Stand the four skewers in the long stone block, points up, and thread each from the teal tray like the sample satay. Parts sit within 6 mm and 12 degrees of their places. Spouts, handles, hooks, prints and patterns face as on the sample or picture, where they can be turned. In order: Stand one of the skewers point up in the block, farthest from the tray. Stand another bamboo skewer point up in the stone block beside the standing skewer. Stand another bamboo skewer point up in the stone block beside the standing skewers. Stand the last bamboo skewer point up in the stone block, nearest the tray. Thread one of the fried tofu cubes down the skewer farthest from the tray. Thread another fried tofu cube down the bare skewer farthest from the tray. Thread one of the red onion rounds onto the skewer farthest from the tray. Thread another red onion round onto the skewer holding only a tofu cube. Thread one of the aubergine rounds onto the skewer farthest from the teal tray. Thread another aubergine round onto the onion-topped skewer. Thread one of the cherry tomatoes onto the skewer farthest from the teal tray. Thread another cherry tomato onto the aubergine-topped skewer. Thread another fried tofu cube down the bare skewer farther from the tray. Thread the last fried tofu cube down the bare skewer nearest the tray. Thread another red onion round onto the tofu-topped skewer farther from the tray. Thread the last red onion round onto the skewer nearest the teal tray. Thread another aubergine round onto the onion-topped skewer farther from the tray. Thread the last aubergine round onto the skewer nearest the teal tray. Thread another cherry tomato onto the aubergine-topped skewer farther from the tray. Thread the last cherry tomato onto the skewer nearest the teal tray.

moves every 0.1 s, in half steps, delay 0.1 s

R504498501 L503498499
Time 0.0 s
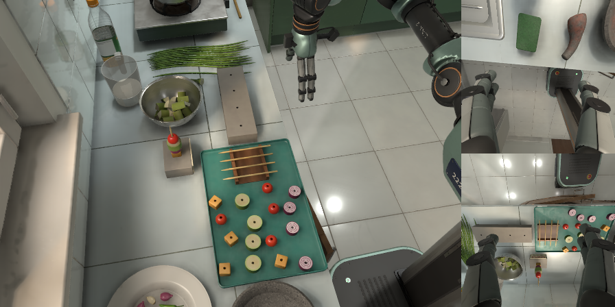C556 R538676429500600500519500402126t500425646i512574647m488574647e602640471 L567707230500600500481500598126t500575645i512426647m488426647e628599217

R504494501e500494500 L503494499
R504482500e500482500 L503482499e497482501
R503466499e502462501 L502466501e497466501
R503452499e507434499 L502452501e499456502
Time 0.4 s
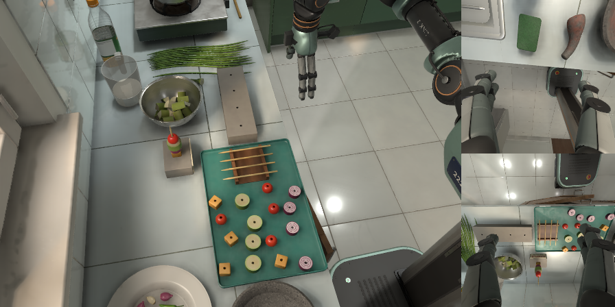C556 R538673429500600500519500402126t500425646i512574647m488574647e602638471 L566705230500600500481500598126t500575645i512426647m488426647e628598217

R504444501e513410494 L504444500e503452503
R504448500e510424496 L503448499e501454503
R503454499e503446499 L503456499e499458502
R502458501e500458500 L503458499e497458501
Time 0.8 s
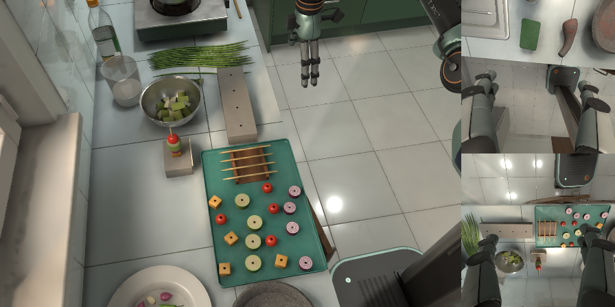C556 R538661429500600500519500402126t500425646i512574647m488574647e604620470 L567692230500600500481500598126t500575645i512426647m488426647e629586217

R502458501e500460500 L502458501e497458501
R502464501e495476502 L502462501e496460500
R504474500e483512506 L503474499e490466498
R504488500
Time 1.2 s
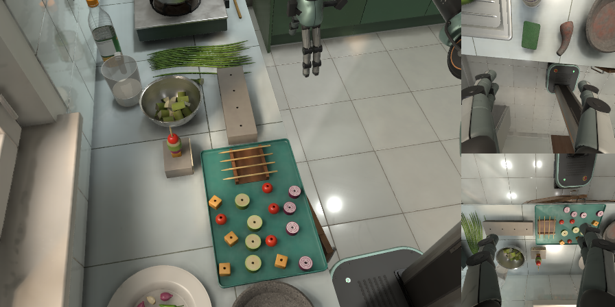C556 R538653429500600500519500402126t500425646i512574647m488574647e602617471 L567685230500600500481500598126t500575645i512426647m488426647e628577217

hold
hold
hold
hold
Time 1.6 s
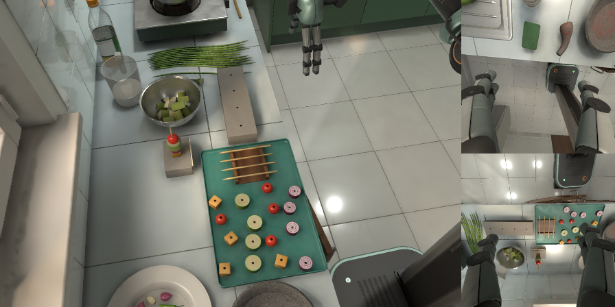C556 R538653429500600500519500402126t500425646i512574647m488574647e602618471 L566685230500600500481500598126t500575645i512426647m488426647e628577217

B499499500
B492492502
B482480506
B472468509
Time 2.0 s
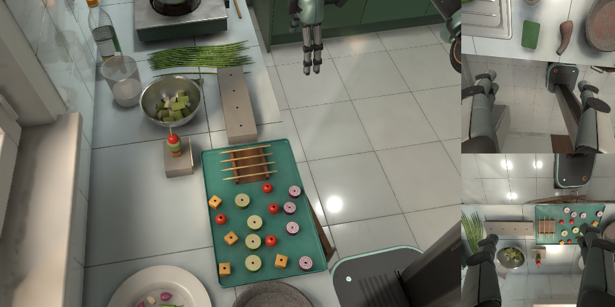C556 R539653430501600501520500402126t500425646i512574647m488574647e604618475 L569686232501600501480499598126t500575645i512426647m488426647e632577221

B466462510
B463460511
B466462510
B472469509
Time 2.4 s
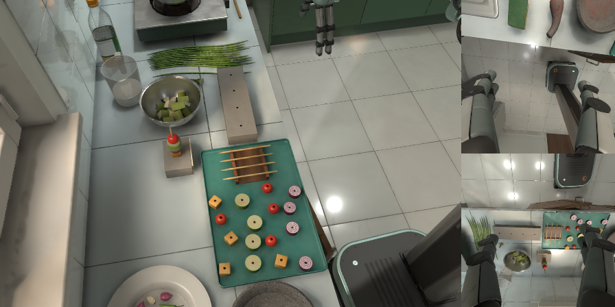C556 R548653447500600499523499403126t500425646i512574647m488574647e609618488 L584684250500600500477500597126t500575645i512426647m488426647e644577235

B482480506
B494493502
hold
hold
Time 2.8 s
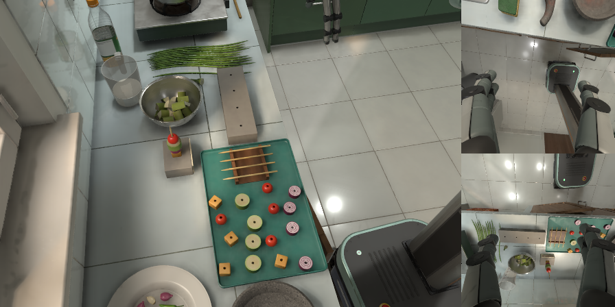C556 R552653455500600499524499403126t500425646i512574647m488574647e613617499 L590684257500600499476500597126t500575645i512426647m488426647e651577246

hold
hold
hold
hold
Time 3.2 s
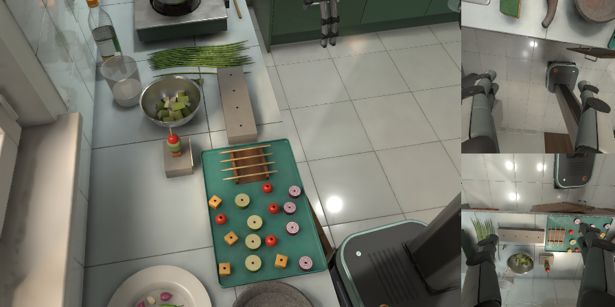C556 R551653453500600500524500403126t500425646i512574647m488574647e613618498 L589685256500600500476500597126t500575645i512426647m488426647e651577246

hold
hold
hold
R492516493t500504500i500496500m500496500
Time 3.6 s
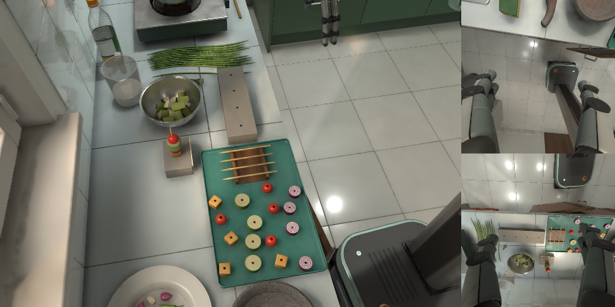C556 R551653453500600500524500403126t500425646i512574647m488574647e613618498 L589685256500600500476500597126t500575645i512426647m488426647e651577246

R482538486t500512500i500488500m500488500
R470560477500502500500
R459576468t500510499i500490499m500490499
R451582465499502502500t500507499i500490499m500490499
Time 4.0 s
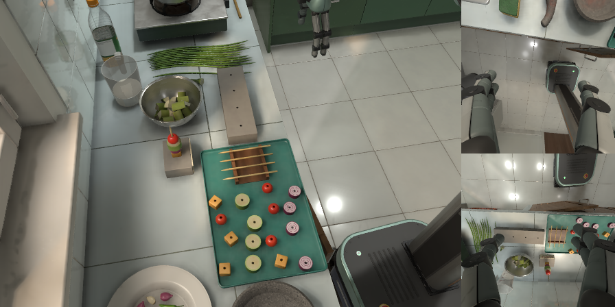C556 R546663450501600500523500403109t500436646i512562647m488562647e613601494 L589685256500600500476500597126t500575645i512426647m488426647e651577246

R448586464499504502500t500506500i500489500m500489500
R448586464t500506500i500488500m500488500
R451584465499502502500t500506500i500487500m500487500
R453584466t500507500i500488500m500488500
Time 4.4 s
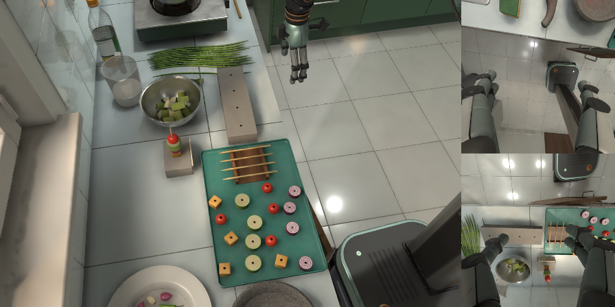C556 R534682442501600501521500402089t500444646i512549647m488549647e597582475 L589685256500600500476500597126t500575645i512426647m488426647e651577246

R453584468499504502500t500508500i500488500m500488500
R455580471t500509500i500488500m500488500
R471554480497502503500t500509500i500488500m500488500
R490520494t500509500i500488500m500488500
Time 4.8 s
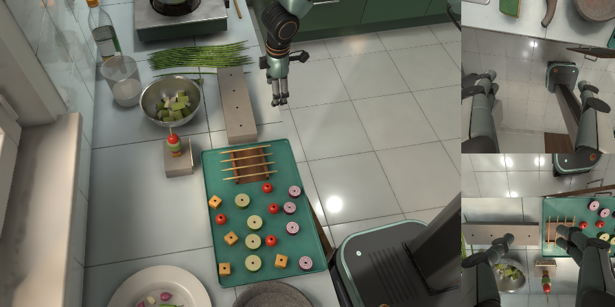C556 R524700436501600501519501402065t500453646i512535647m488535647e578583454 L589685256500600500476500597126t500575645i512426647m488426647e651577246

Rt500509500i500488500m500488500
Rt500512500i500488500m500488500
Rt500512500i500488500m500488500
Rt500512500i500495500m500495500
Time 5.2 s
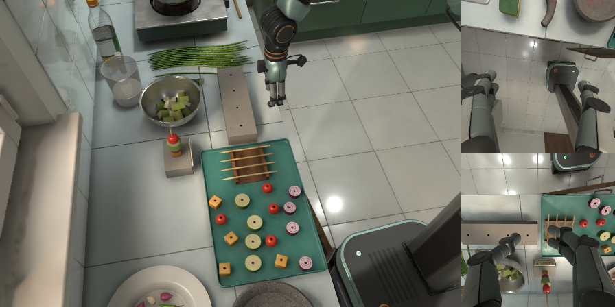C556 R524701435500600499519499402036t500467646i512520647m488520647e576584453 L589685256500600500476500597126t500575645i512426647m488426647e651577246

Rt500512500i500495500m500495500
Rt500512500i500497500m500497500
Rt500501500i500498500m500498500
Rt500508497i500491497m500491497
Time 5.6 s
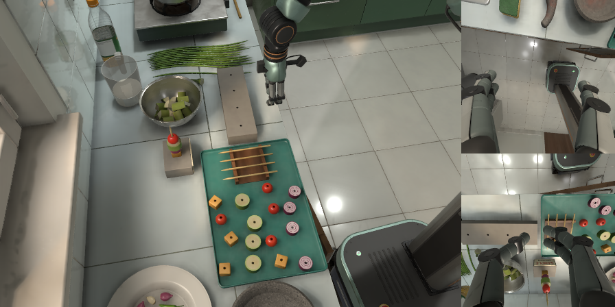C556 R523701435500600500519500402019t500479646i512515647m488515647e576584453 L589685256500600500476500597126t500575645i512426647m488426647e651577246

Rt500505500i500499500m500499500
Rt500507498i500496499m500496499
R503496503t500498501i500503501m500503501
R503494508t500500501
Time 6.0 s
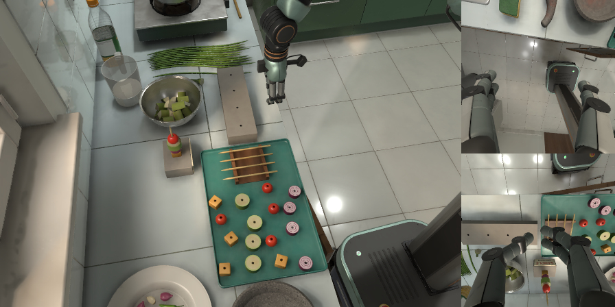C556 R524701435500600499519500402010t500485644i512512646m488512646e576584453 L589685256500600500476500597126t500575645i512426647m488426647e651577246

R504494512
R504492517
R502490522499498502500t500501500
R502488527
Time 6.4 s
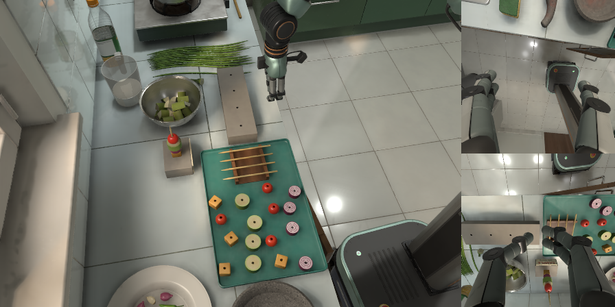C556 R524699438500600499519499402013t500484646i512514646m488514646e578584456 L589685256500600500476500597126t500575645i512426647m488426647e651577246

R505488530
R506488533499498502500
R507488535
R508488538499498502500
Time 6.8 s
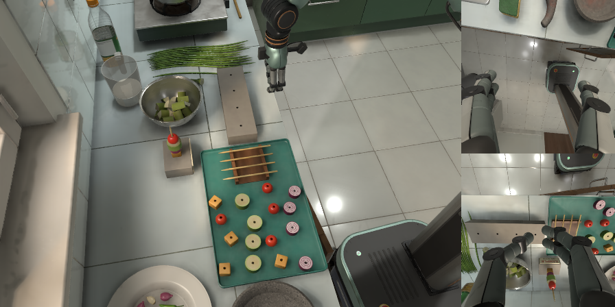C556 R524697445498600498521499402013t500484645i512514646m488514646e582586464 L589685256500600500476500597126t500575645i512426647m488426647e651577246

R510490540499498502500
R510492540499498504500
R509494542
R511496541499498504500
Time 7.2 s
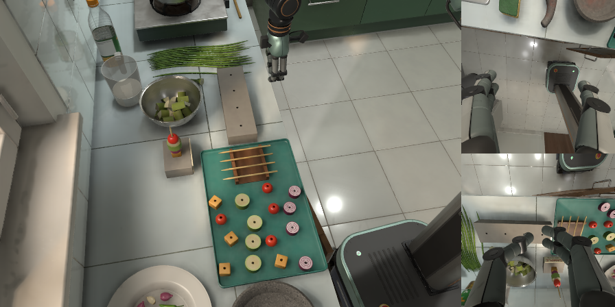C556 R526696455496600497522498403013t500484645i512514646m488514646e591593478 L589685256500600500476500597126t500575645i512426647m488426647e651577246

R511500541500498504500
R510504539500498504500
R511508537500498504500
R511510532500498504500
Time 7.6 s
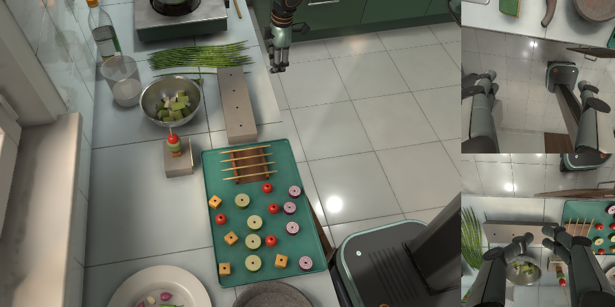C556 R527696462494600496524498403013t500484645i512514646m488514646e597601487 L589685256500600500476500597126t500575645i512426647m488426647e651577246

R508514529500498506500
R506518524500498506500
R505522519501498507500
R504524512501500507500
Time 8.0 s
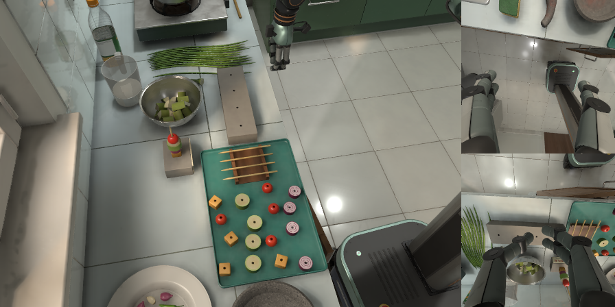C556 R528701469489599496526499403013t500484645i512514646m488514646e607621496 L589685256500600500476500597126t500575645i512426647m488426647e651577246

R502526505501500507500e517584511
R497526501501500507500e516586502
R494526493501500507500
R493526486501500507500
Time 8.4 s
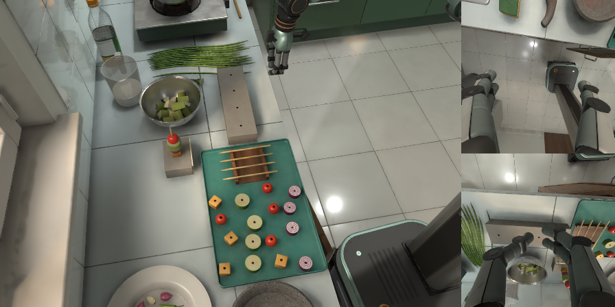C556 R527707469484599496526501403013t500484645i512514646m488514646e611640497 L589685256500600500476500597126t500575645i512426647m488426647e651577246

R489524478500502506500
R487522473500502506500
R484520465500502506500
R481516462501502507500
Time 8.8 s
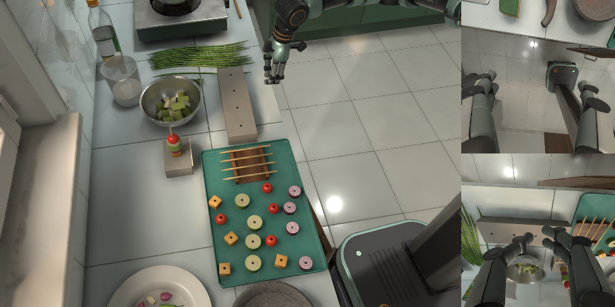C556 R524712464480598496525501403013t500484645i512514646m488514646e611654494 L589685256500600500476500597126t500575645i512426647m488426647e651577246

R479512457501504507500
R480508453500504506500
R481506451498504506500
R480502449498504506500
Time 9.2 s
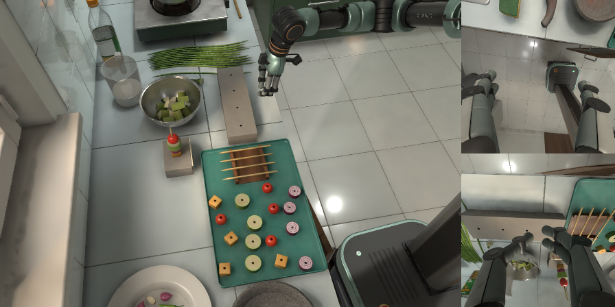C556 R518715453475597496522502402013t500484645i512514646m488514646e606674481 L589685256500600500476500597126t500575645i512426647m488426647e651577246

R480498447
R483494446500502504500
R483492446500504504500
R484488448499504504500
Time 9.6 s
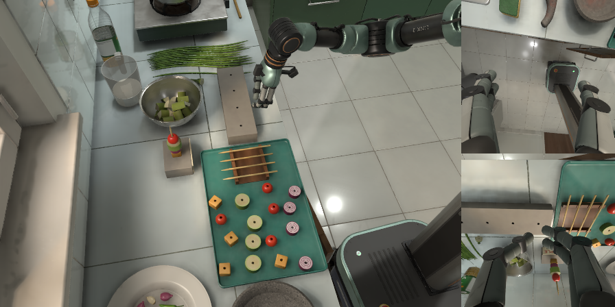C556 R514715443472596496520502402013t500484645i512514646m488514646e602683471 L589685256500600500476500597126t500575645i512426647m488426647e651577246

R487486452
R490486455499502502500
R491486458499504504500
R492486462
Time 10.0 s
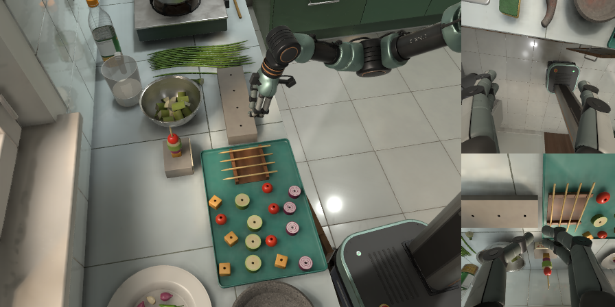C556 R511712432471596496518502402013t500484645i512514646m488514646e597689458 L589685256500600500476500597126t500575645i512426647m488426647e651577246

R494484465497502501500
R497486471
R496488477
R499492482499502502500
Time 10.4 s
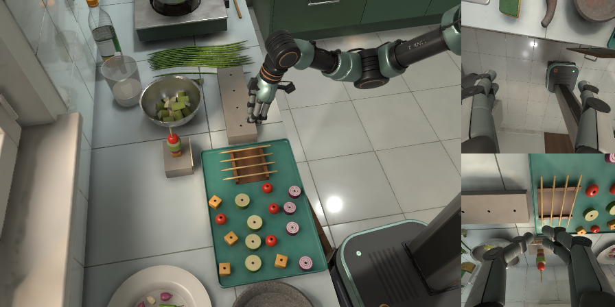C556 R509710425470595495516500401013t500484645i512514646m488514646e594691450 L589685256500600500476500597126t500575645i512426647m488426647e651577246

R499492487
R501494492
hold
hold
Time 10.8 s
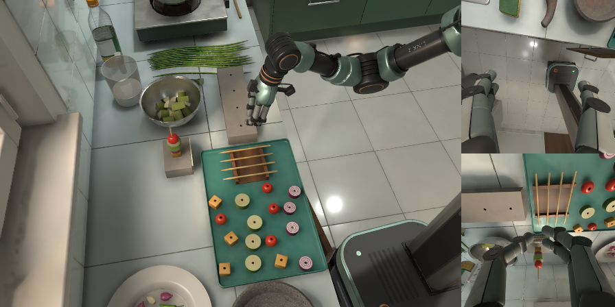C556 R508708422469595495515500401013t500484645i512514646m488514646e593692446 L589685256500600500476500597126t500575645i512426647m488426647e651577246

hold
hold
hold
R506498502
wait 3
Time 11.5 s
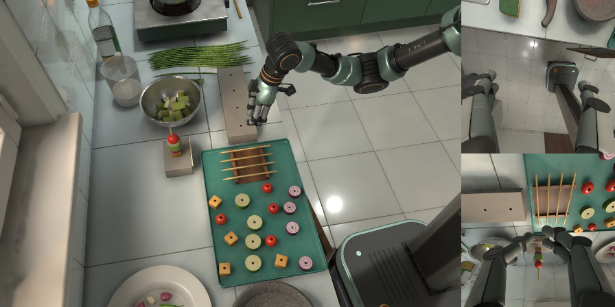C556 R509708423469595496515500401013t500484645i512514646m488514646e593692446 L589685256500600500476500597126t500575645i512426647m488426647e651577246

R496516500501500492500
R490538498502500484500
R484560498503500477500
R478578496503500471500
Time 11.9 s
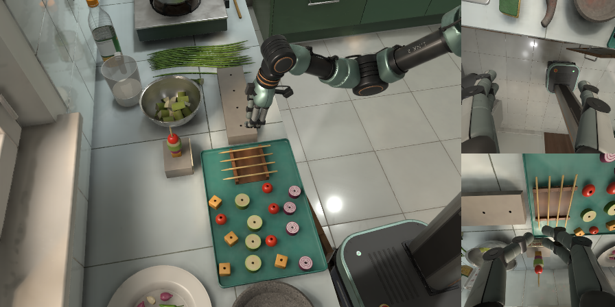C556 R508713422475597496515500401013t500484645i512514646m488514646e591692443 L589685256500600500476500597126t500575645i512426647m488426647e651577246

R478588496504500469500
R482588497504500474500
R492572499504500484500
R498552499503500493500
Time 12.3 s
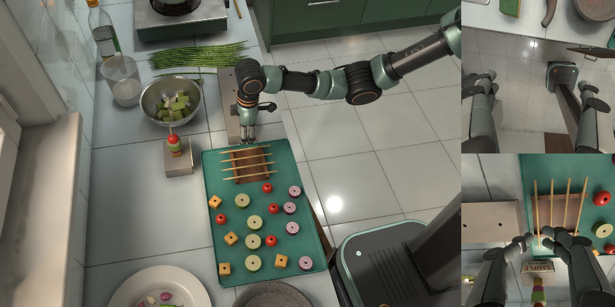C556 R503731421497600499515499401013t500484645i512514646m488514646e583688433 L589685256500600500476500597126t500575645i512426647m488426647e651577246

R502524501501500498500
hold
hold
hold
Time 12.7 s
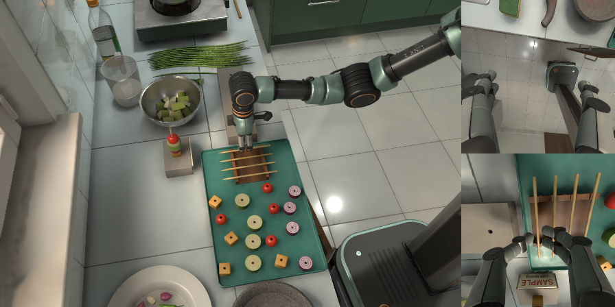C556 R503738421500600500516500401013t500484645i512514646m488514646e582687430 L589685256500600500476500597126t500575645i512426647m488426647e651577246

hold
hold
hold
R501514503
R501528503
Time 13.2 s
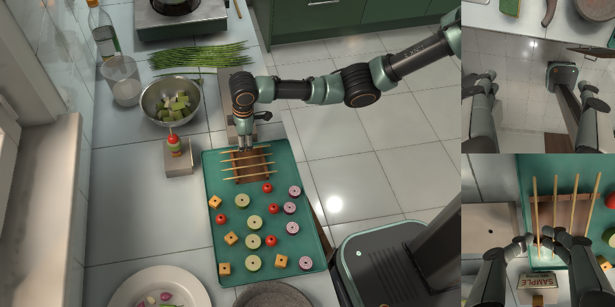C556 R503740421500600500515500401013t500484645i512514646m488514646e582687430 L589685256500600500476500597126t500575645i512426647m488426647e651577246

R504534501
R502530501
R502516501
R502504501
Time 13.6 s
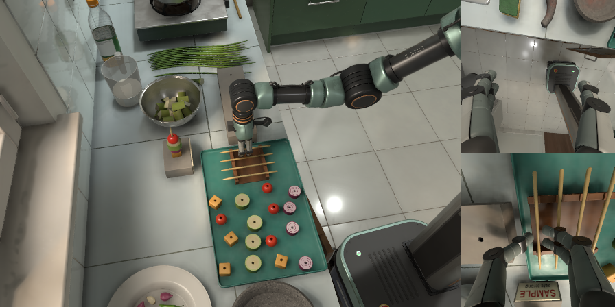C556 R503746422500600500515500401013t500484645i512514646m488514646e582688430 L589685256500600500476500597126t500575645i512426647m488426647e651577246

hold
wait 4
Rt500505500i500496500m500496500
hold
Rt500505500i500496500m500496500
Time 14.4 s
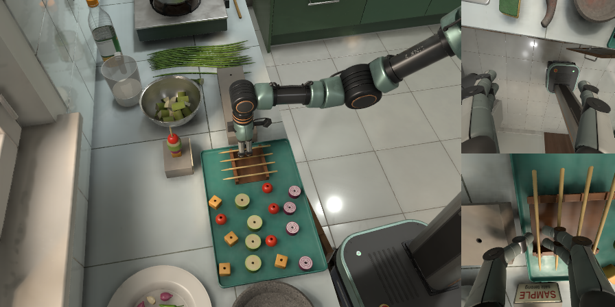C556 R503746422500600500515500401011t500485645i512513646m488513646e582688430 L589685256500600500476500597126t500575645i512426647m488426647e651577246

Rt500505500i500496500m500496500
Rt500505500i500496500m500496500
R502496501t500500499i500498500m500498500
R502490501t500503498i500498499m500498499
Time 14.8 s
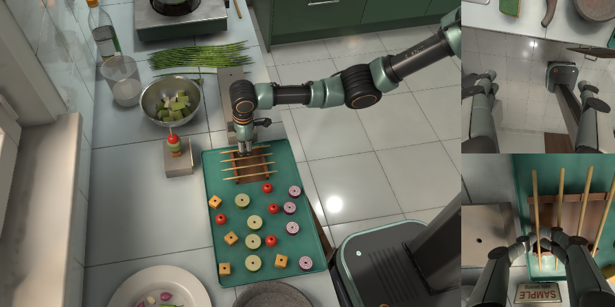C556 R503746422500600500515500401003t500490646i512510647m488510647e582688430 L589685256500600500476500597126t500575645i512426647m488426647e651577246

R502486501t500505497i500497498m500497498
R502488501
Rt500506498i500497499m500497499
hold
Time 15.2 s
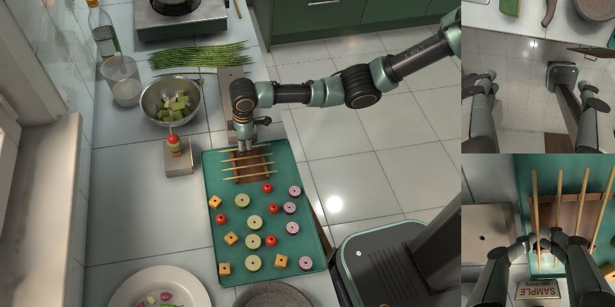C556 R503744421500600500515500401002t500490645i512509646m488509646e582688430 L589685256500600500476500597126t500575645i512426647m488426647e651577246

hold
R502476505501502503500
R502454512500504506500
R501452529498508514500
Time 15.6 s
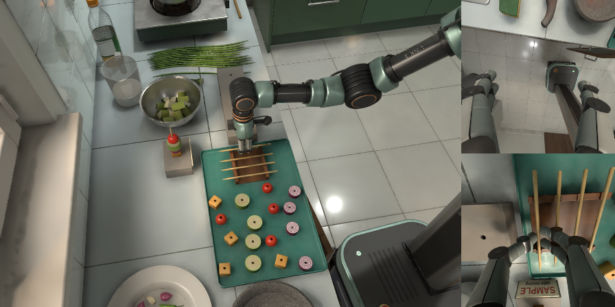C556 R503741422499600500514500401002t500491645i512510647m488510647e583688432 L589685256500600500476500597126t500575645i512426647m488426647e651577246

R502462544497510523500
R502468555497514529500
R500470558497516533500
R500472560499514534500
